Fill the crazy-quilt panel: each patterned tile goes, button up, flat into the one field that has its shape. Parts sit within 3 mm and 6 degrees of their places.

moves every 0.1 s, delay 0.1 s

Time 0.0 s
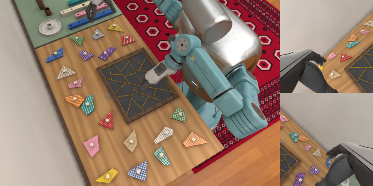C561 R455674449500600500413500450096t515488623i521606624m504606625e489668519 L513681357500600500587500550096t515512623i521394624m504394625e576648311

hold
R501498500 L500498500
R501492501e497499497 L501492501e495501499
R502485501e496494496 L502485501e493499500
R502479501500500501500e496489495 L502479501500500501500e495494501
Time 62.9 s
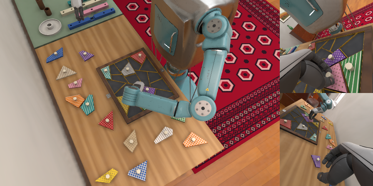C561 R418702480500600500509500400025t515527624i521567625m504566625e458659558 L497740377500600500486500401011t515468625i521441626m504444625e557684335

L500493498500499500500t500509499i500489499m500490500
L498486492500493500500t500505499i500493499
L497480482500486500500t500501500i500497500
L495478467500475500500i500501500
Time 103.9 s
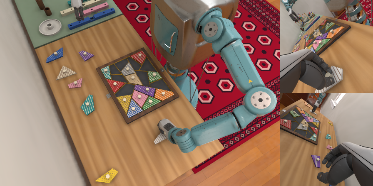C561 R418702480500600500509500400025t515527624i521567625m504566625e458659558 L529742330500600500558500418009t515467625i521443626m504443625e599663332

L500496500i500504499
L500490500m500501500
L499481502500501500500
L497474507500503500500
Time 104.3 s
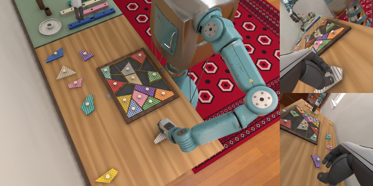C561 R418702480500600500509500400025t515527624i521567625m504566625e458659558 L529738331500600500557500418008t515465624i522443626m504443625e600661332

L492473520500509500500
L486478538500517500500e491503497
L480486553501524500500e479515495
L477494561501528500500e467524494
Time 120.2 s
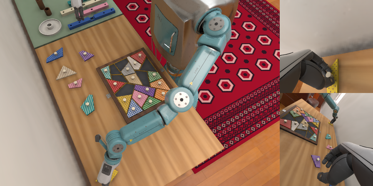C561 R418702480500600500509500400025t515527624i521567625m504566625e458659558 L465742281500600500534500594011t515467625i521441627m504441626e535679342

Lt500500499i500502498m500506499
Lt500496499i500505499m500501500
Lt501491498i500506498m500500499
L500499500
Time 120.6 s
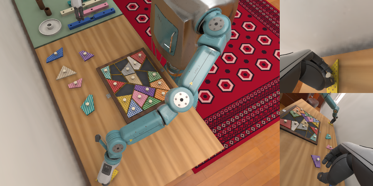C561 R418702480500600500509500400025t515527624i521567625m504566625e458659558 L465742281500600500534500594008t515468625i522444626m504446625e535679342

L500493500i499506498
L500486501500501500500t501493499m500501500e506493493
L500477504500504500500e513491488
L500473509500509500500
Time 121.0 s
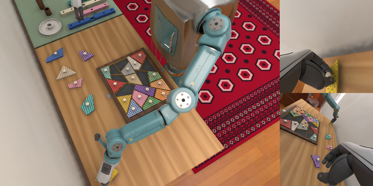C561 R418702480500600500509500400025t515527624i521567625m504566625e458659558 L465738282500600500535500594007t514466625i521443626m504445625e537678341

L501475523501521500500
L502481537501533500500
L503490547500543500500
L503497552500548500500
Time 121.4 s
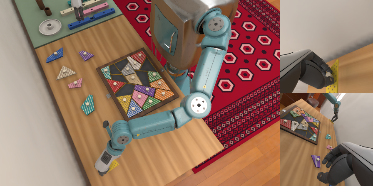C561 R418702480500600500509500400025t515527624i521567625m504566625e458659558 L466729293500600500565500576007t514466625i521443626m504445625e549677334

L502500554501549500500
L502500554501549500500e516495495
L502500554501550500500e507497498
L502500554501550500500
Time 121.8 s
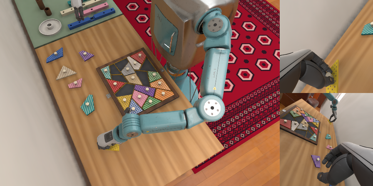C561 R418702480500600500509500400025t515527624i521567625m504566625e458659558 L467728315500600499599500517007t514466625i521443626m504445625e561676331

L502500554501550500500
L502500554501550500500
L501501554501550500500
L501501554501550500500
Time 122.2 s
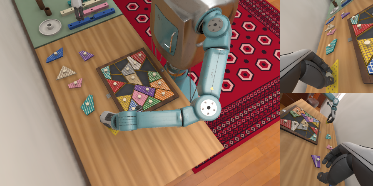C561 R418702480500600500509500400025t515527624i521567625m504566625e458659558 L467728337500600499586500448007t514466625i521443626m504445625e558678332

L501500555501550499500
L502499554501549499500
L502500554501549500500e459499519
L502500554500549500500
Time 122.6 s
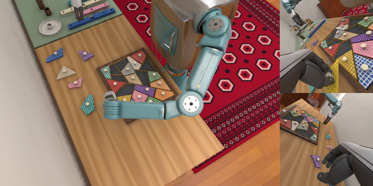C561 R418702480500600500509500400025t515527624i521567625m504566625e458659558 L468728360500600500531500405007t514466625i521443626m504445625e544680338

L502500554500549500500
L502500554500549500500
L502500553500549500500
L502500553500549499500e458489540
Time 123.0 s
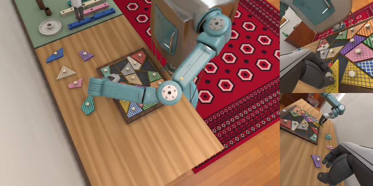C561 R418702480500600500509500400025t515527624i521567625m504566625e458659558 L468729382499600500461500408007t514466625i521443626m504445625e527680349

L501501552500547500500t502494498e459480540
L501504548500544500500e465479541
L502511536500533500500e475487536
L502517523500521500500e486499527
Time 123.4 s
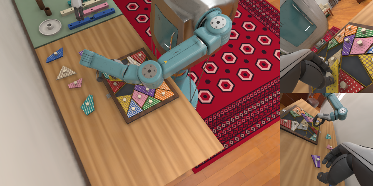C561 R418702480500600500509500400025t515527624i521567625m504566625e458659558 L469731404500600500411500455007t515467625i521443626m504446625e508672369

L501519511500510500500e494505516
L500516504
L500509500
hold
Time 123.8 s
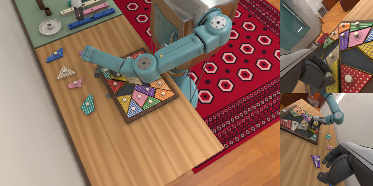C561 R418702480500600500509500400025t515527624i521567625m504566625e458659558 L469737407500600500407500463007t515467625i521443626m504446625e506674373

hold
hold
L500502500500501500500
L500505500500502500500
L500508500500502500500
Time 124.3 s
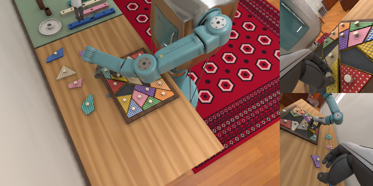C561 R418702480500600500509500400025t515527624i521567625m504566625e458659558 L469738407500600500407500464007t515467625i521443626m504446625e506675374

L500508500
L500506500
hold
hold
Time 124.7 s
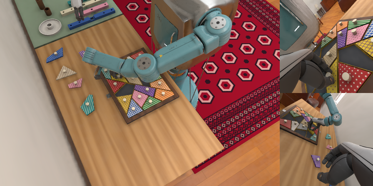C561 R418702480500600500509500400025t515527624i521567625m504566625e458659558 L469740407500600500406500465007t515467625i521444626m504446625e506676375

L500501500t501495499i500504499
Lt500498500i500501500
L500500500t500501500i500499500m500499500
Lt500501500i500498500m500498500
Lt500502500i500498500m500497500
Lt500502500i500497500m500497500
L500497500t500505499i500492499m500493500
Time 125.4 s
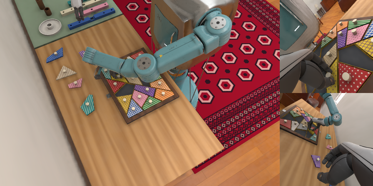C561 R418702480500600500509500400025t515527624i521567625m504566625e458659558 L469740407500600500406500465011t515469625i521442626m504443625e506676375

L500493499500499500500t500506499i499487498m500491500
L498485497500492500500t500503499i500491499m500492500
L496480494500484500500i500497500
L492478490500470500500
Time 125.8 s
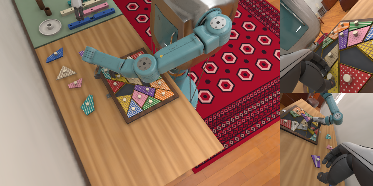C561 R418702480500600500509500400025t515527624i521567625m504566625e458659558 L469737407500600500408500461026t515474624i521432625m504435625e506675373

L488480486500459500500e515493469
L487484483501452500500i500501500
L486487482501450501500
L486491483500449500500
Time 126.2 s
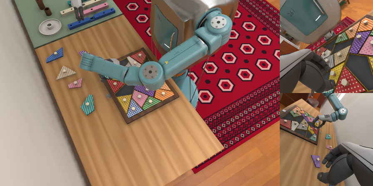C561 R418702480500600500509500400025t515527624i521567625m504566625e458659558 L464728400500600500448500415026t515474624i521433625m504433625e515673357

L486493483500448500500e530500466
L486496483500448500500e531498468
L486498482501449500500e530497472
L486500482501449500500
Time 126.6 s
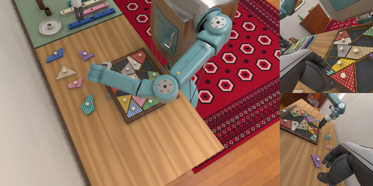C561 R418702480500600500509500400025t515527624i521567625m504566625e458659558 L459725394500600499511499401026t515474624i521433625m504433625e524672347

L486500482500449500500
L487500484500450500500
L487500484501450501500e513503493
L487500484501450501500e507510499
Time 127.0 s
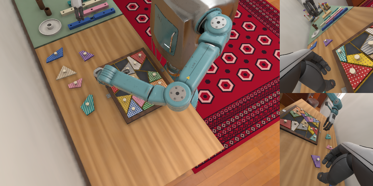C561 R418702480500600500509500400025t515527624i521567625m504566625e458659558 L453726386501600499579499439026t515474624i521433625m504433625e535671339

L486500483500449500500
L485500483500448500500
L485500482500447500500
L485501482500447500500
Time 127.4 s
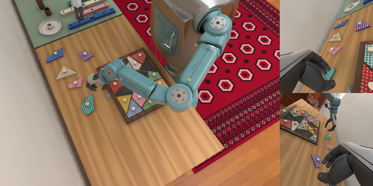C561 R418702480500600500509500400025t515527624i521567625m504566625e458659558 L447725379500600500600500507026t515474624i521433625m504433625e532675342

L485501482499447500500e471506526
L486500483499448500500e468503530
L486500483499448499500e466498534
L488501484500451499500e466496537
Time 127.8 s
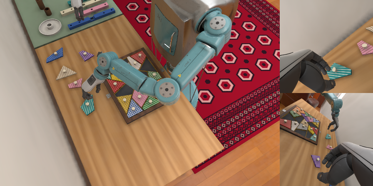C561 R418702480500600500509500400025t515527624i521567625m504566625e458659558 L441725372499600501575500566026t515474624i521433625m504433625e524677350

L489500486499456499500e469495538
L493500490499469499500e478496530
L496500495499482499500e487497519
L499500498500492500500
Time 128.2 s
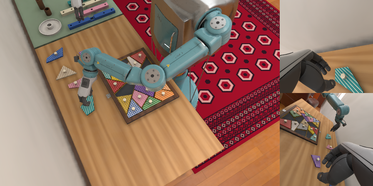C561 R418702480500600500509500400025t515527624i521567625m504566625e458659558 L437725366500600500524500597026t515474624i521433625m504433625e512675364

hold
hold
L500501500
hold
L498507501
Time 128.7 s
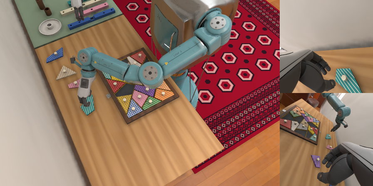C561 R418702480500600500509500400025t515527624i521567625m504566625e458659558 L437725366500600500517500599026t515474624i521433625m504433625e510675365

L492521502
L489532503
L491534502
L495528501t500496500i500505500m500505500
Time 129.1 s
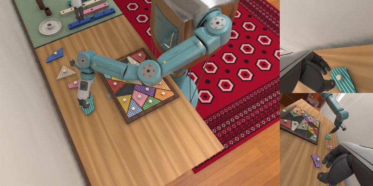C561 R418702480500600500509500400025t515527624i521567625m504566625e458659558 L433735366500600500517500599026t515474624i521433625m504433625e508679372

L498519500e497503510
L499511500i500505500e498499505
Lt500497500i500505500m500505500e499499502
Lt500497500i500505500m500505500
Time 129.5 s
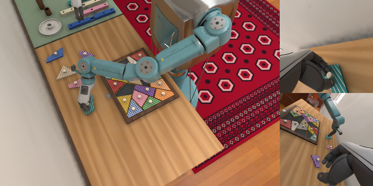C561 R418702480500600500509500400025t515527624i521567625m504566625e458659558 L433742366500600500517500599017t515470624i521438625m504438625e507679375

Li500505500m500505500
Lt500497500i500506500m500505500
Lt500501500i500501500m500505500
Lm500505500
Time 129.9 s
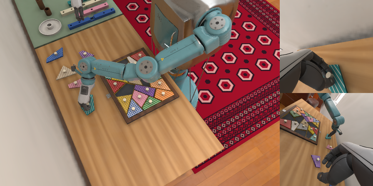C561 R418702480500600500509500400025t515527624i521567625m504566625e458659558 L432742366500600500517500599010t515468624i521443626m504444625e507680375

Lt500498500i500504499m499500500
L500494500t501494499i500506498m500500499
L500487500m500499499
L501478501500503500500i499505499
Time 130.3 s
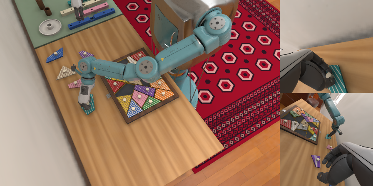C561 R418702480500600500509500400025t515527624i521567625m504566625e458659558 L432741366500600500517500599009t515469624i522444626m504446625e507679375

L504473502500508500500
L509474503500520500500
L513480505500533499500m500501500e524494454
L518489507500543499500e532494451
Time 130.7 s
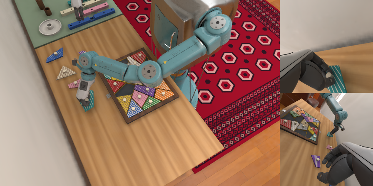C561 R418702480500600500509500400025t515527624i521567625m504566625e458659558 L434731367499600500531500595008t515468624i521444626m504446625e511677366

L520497509500548499500e537495454
L521500509500550500500e539495459
L521501509501551500500e537494464
L520500509501551500500e534492470
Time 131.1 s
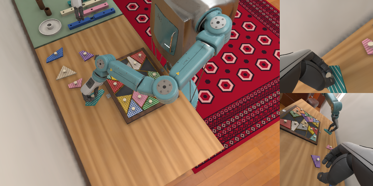C561 R418702480500600500509500400025t515527624i521567625m504566625e458659558 L442728371500600499582500557008t515468624i521444626m504447625e525675347

L520500509501551499500e529489477
L519500509501550500500e522487483
L519500509501549500500e515486488
L518500507501547500500e507488493
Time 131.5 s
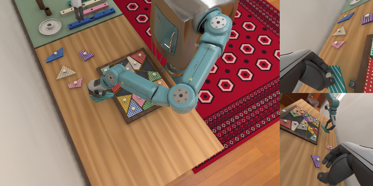C561 R418702480500600500509500400025t515527624i521567625m504566625e458659558 L451728375500600499598500479008t515468624i521444626m504447625e539669336

L516500507501545500500
L516500507501545500500
L518500509501548500500
L519500509500550500500
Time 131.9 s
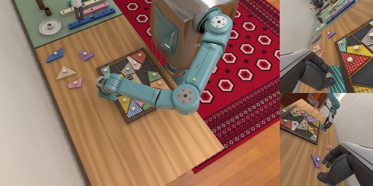C561 R418702480500600500509500400025t515527624i521567625m504566625e458659558 L459728378500600500565500424008t515468624i521444626m504447625e538669337

L519500509500551500500
L520500509500551500500e476502516
L520500509500551499500e474498517
L520500509500550499500e473497519
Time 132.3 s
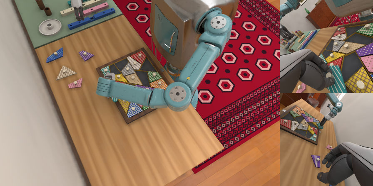C561 R418702480500600500509500400025t515527624i521567625m504566625e458659558 L466728382499600500507500400008t515468624i521444626m504447625e532671341

L519501509499550499500e475496520
L519501508499550500500e477493519
L519503508499548500500e479494518
L516508507500540500500e485498515
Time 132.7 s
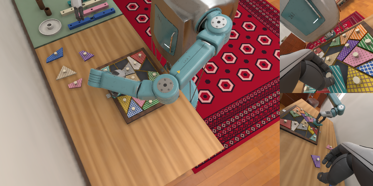C561 R418702480500600500509500400025t515527624i521567625m504566625e458659558 L475729386500600500433500426008t515468624i521444626m504447625e520669350

L511515505500529500500
L507519502499517499500
L503518501
L500512500
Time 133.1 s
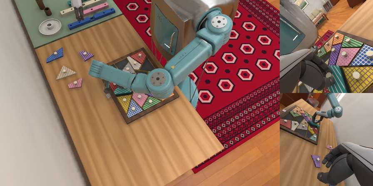C561 R418702480500600500509500400025t515527624i521567625m504566625e458659558 L480735388500600500410500455008t515468624i521444626m504447625e517671354

L500506500
hold
L500500500500500501500
hold
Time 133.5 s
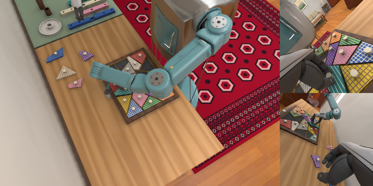C561 R418702480500600500509500400025t515527624i521567625m504566625e458659558 L480737388500600500411500455008t515468624i521444626m504447625e517672354

hold
L500502501
L501504501
L501507501
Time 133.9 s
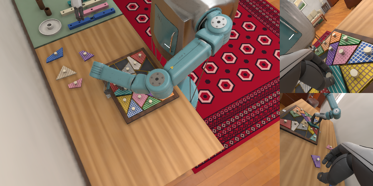C561 R418702480500600500509500400025t515527624i521567625m504566625e458659558 L480737388500600500410500455008t515468624i521444626m504447625e518672354

L501508500
L500506500
hold
hold
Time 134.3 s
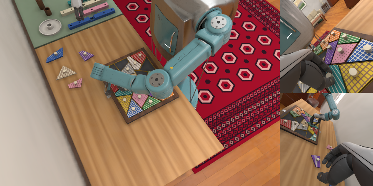C561 R418702480500600500509500400025t515527624i521567625m504566625e458659558 L480740388500600500410500456008t515468624i521444626m504447625e518674355

R496502497500501500500 Lt500496499i500503499
R489505493500504500500 L500500500t500499500i500501500
R474512484500509500500 Lt500501500i500499500m500499500
R460519476500515500500 Lt500501500i500498500m500498500
